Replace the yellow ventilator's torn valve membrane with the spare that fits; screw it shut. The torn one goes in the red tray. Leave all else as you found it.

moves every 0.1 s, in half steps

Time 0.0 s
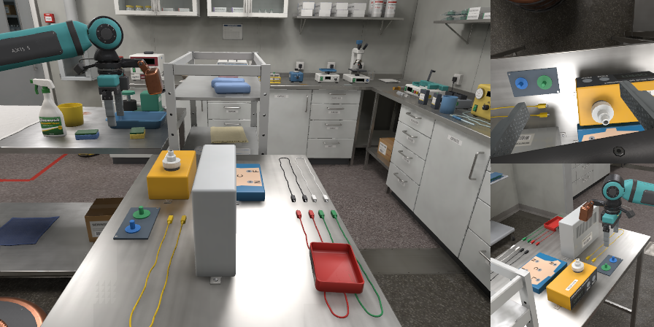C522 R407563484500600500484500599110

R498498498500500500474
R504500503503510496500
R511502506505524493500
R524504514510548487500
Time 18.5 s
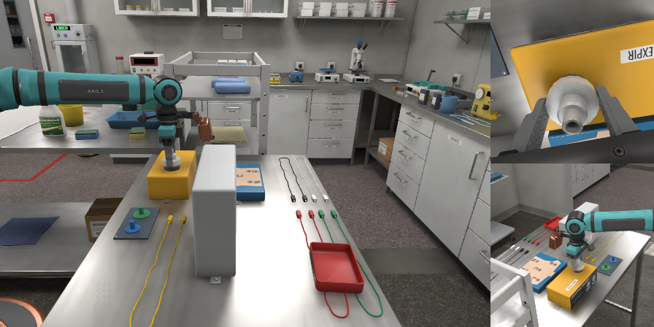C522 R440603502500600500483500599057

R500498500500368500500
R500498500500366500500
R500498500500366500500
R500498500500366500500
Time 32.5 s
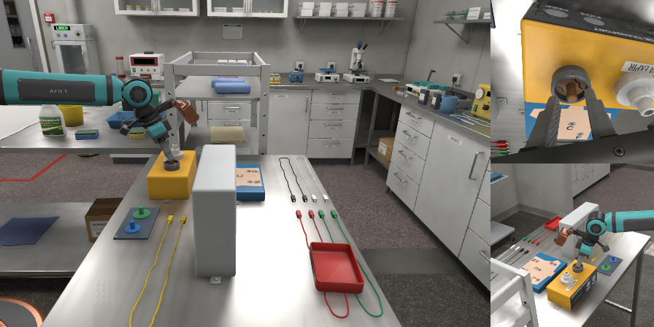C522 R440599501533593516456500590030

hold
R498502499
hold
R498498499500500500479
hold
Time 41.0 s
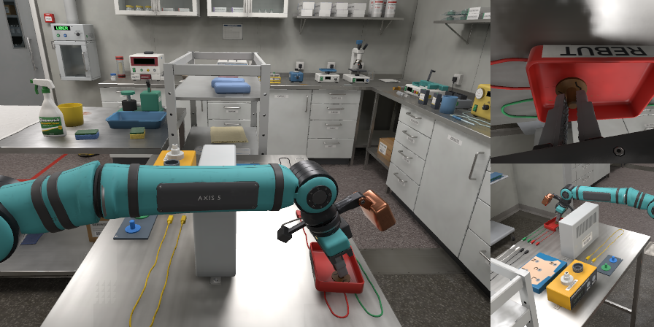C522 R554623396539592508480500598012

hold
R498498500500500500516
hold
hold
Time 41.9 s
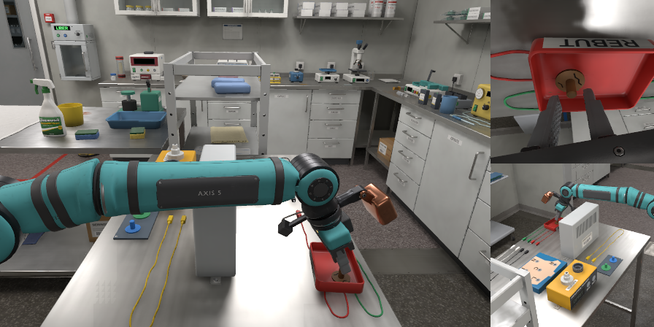C522 R554617396539592508480500598028

R496378499
R492360500
R485354503
R470354508
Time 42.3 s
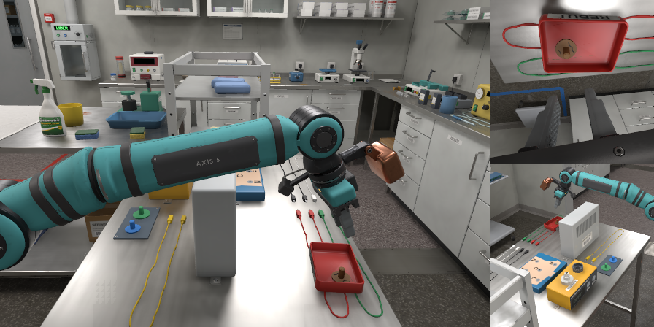C522 R553593397539592508480500598031

R452362514500498500500
R427376523500496500500
R406394528500494500500
R383422534500492500500
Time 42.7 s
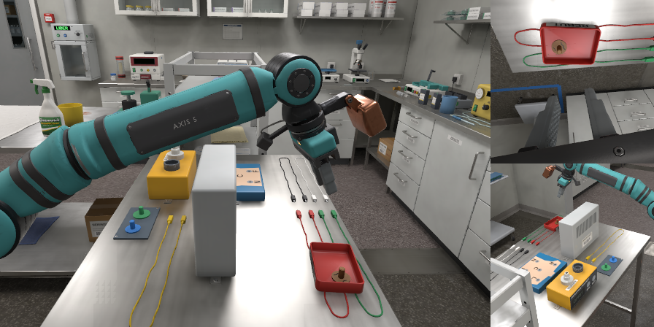C522 R539572401538592509478500598031

R369446538500490502500
R361470541500490502500
R359484544500490500500
R358494544500490500500
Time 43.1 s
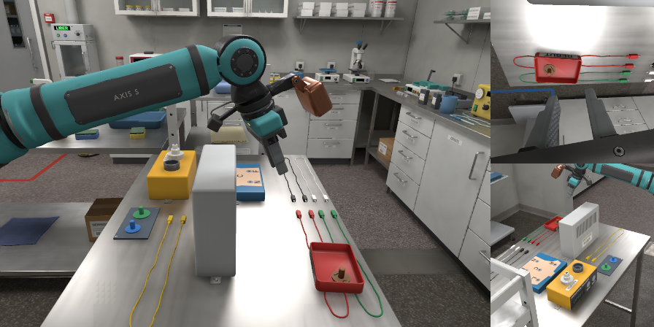C522 R515567409538592511472500596031

R357496544500488500525
R358498542499488502500
R358498542499488502500
R357498541501488503500
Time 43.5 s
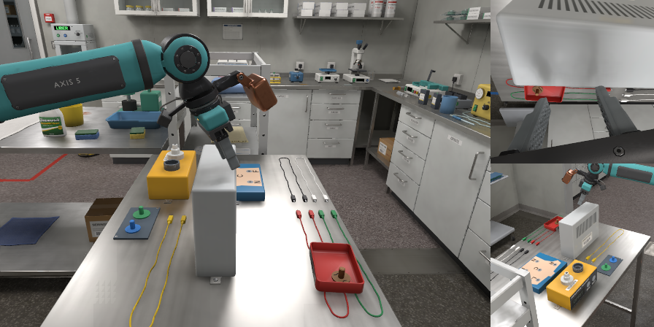C522 R489567417536592513465501594056

R357498543502486501500
R357498543502484501500
R357498542500484500500
R357498541499484502500
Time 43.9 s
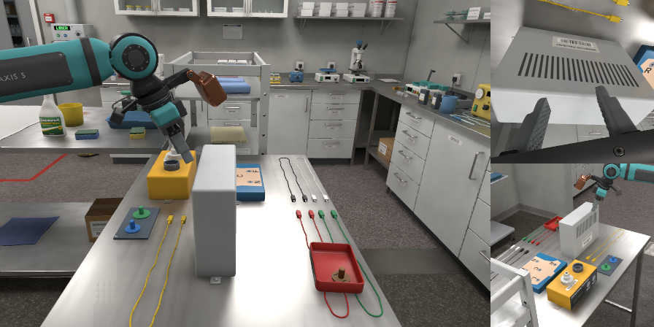C522 R463567425535592516456501590056

R358502543499482502500
R359512543501482503500
R363528542502480501500
R374554538502482501500
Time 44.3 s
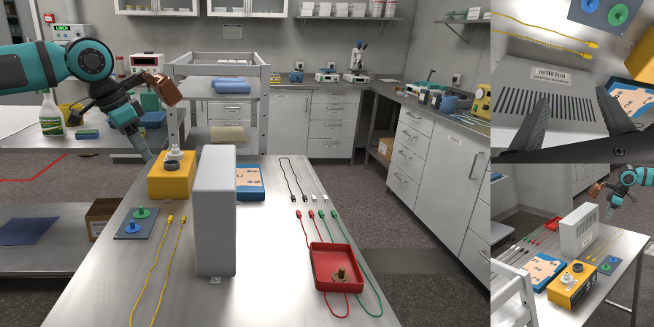C522 R438571433533592520446501584056

R388578532501482503500
R411604526501486503500
R433622520500490503500
R456632511500494500500
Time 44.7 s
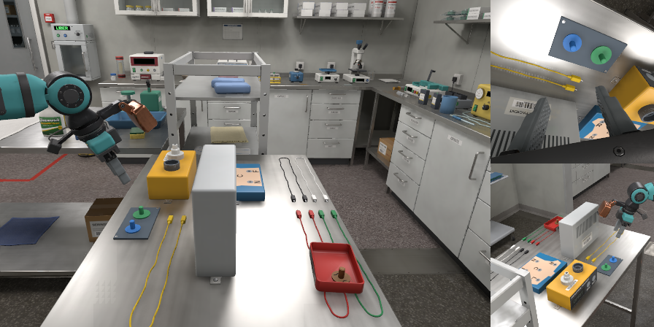C522 R423590438530593522439501580056

R473630505500496500500
R487608500
R494578498
R498542499
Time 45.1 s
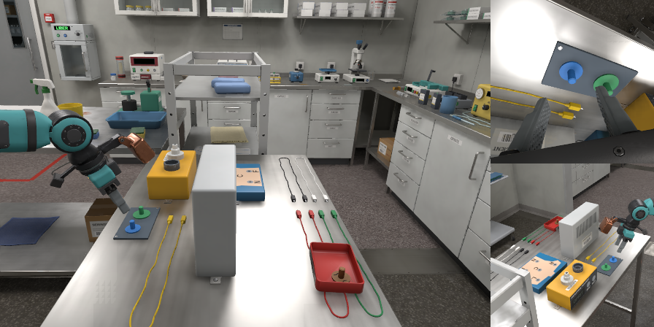C522 R421609438530593523438501579056

R498516499
hold
hold
R505510504502500501474
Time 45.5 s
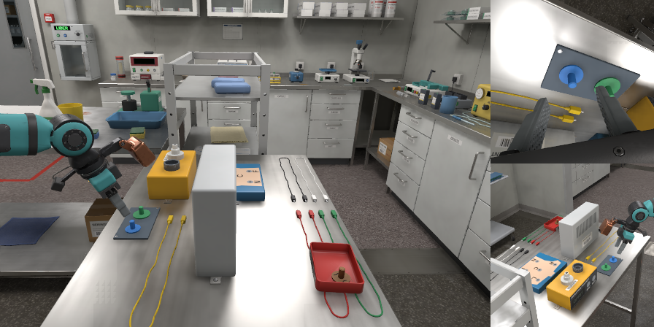C522 R421610438530593523438501579054

R511526509502498501500
R515544510
R515550510
R511546509
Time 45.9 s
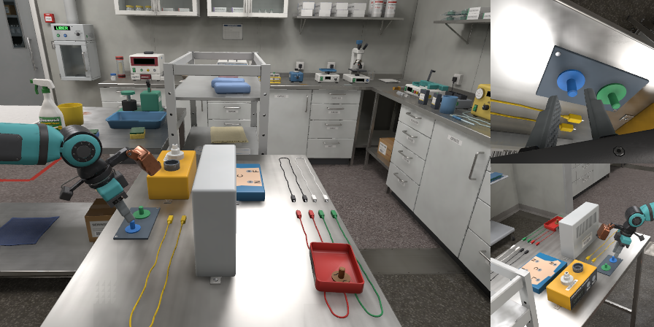C522 R424618440529593524438500578030

R506536505500500500500
R502522501
R500510500
hold
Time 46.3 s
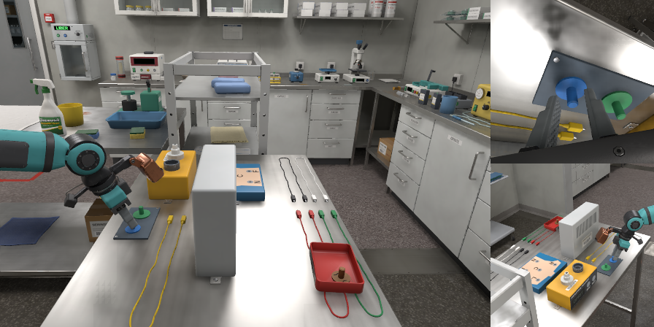C522 R424622441529593523438500578030

hold
R498498499500500500479
hold
hold
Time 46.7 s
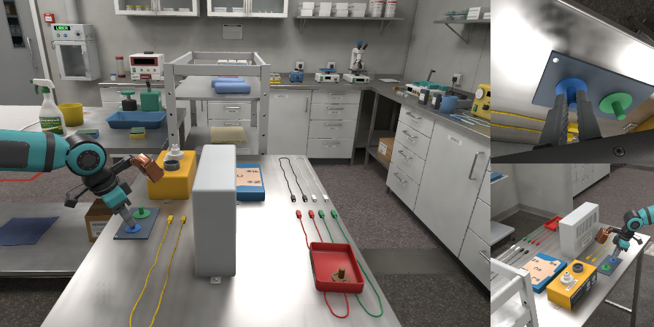C522 R424623441529593523438500578012

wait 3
R499474502
R501448508
R507418535500496500500
R516406562500492500500
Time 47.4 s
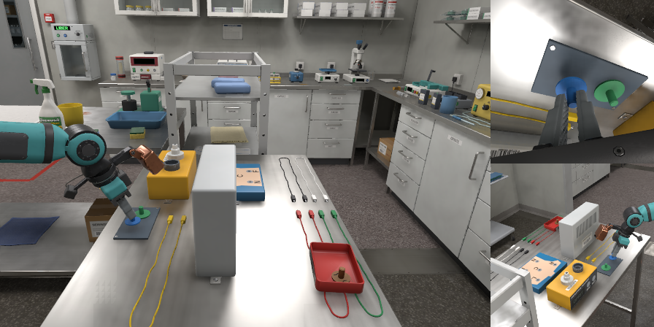C522 R425615443529593524437500578012

R524408593500490500500
R528418611500488500500
R529430623500488500500
R530438629501488499500
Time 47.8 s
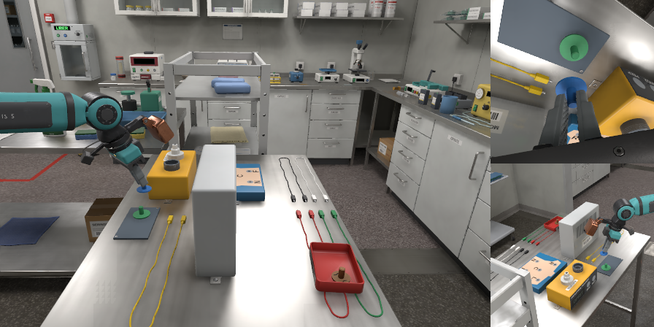C522 R430600462527593525432500573012

R532444631501488499500
R532452632503488500500
R533462632501490501500
R532472626503490500500
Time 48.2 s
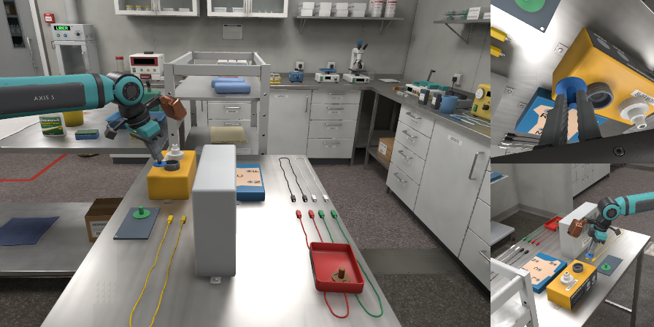C522 R436591486525593527427500568012

R524488602501492499500
R516502571
R507506536
hold
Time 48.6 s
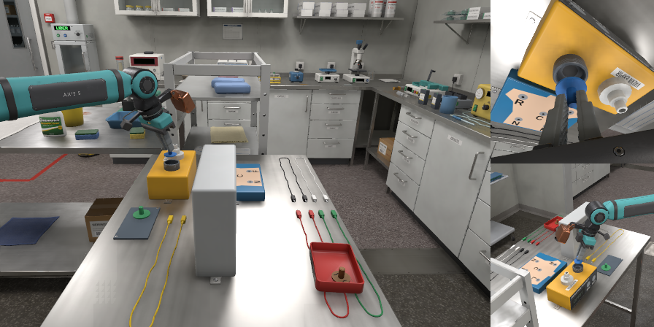C522 R440591501524593528425500566012

hold
hold
hold
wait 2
R500496497
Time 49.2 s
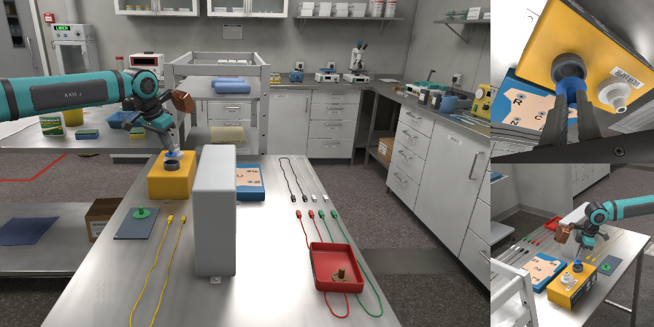C522 R440591502525593528425500566012

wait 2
R497498497
hold
R497500497
R497512497500498500500
